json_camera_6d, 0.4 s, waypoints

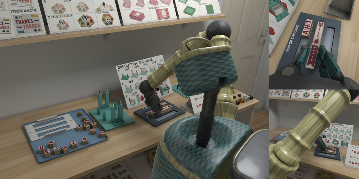R 140 119 1664, 31 56 77, 63 48 -61, 26. Camera 914, 3 -89 -45
{"arm": {"position": [0.140, 0.119, 1.664], "rotation": [0.713, -0.670, 0.206, 0.631, 0.484, -0.606], "gripper": 0.026}}

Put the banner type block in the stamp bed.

{"arm": {"position": [0.141, 0.127, 1.667], "rotation": [0.703, -0.676, 0.218, 0.634, 0.459, -0.622], "gripper": 0.000}}
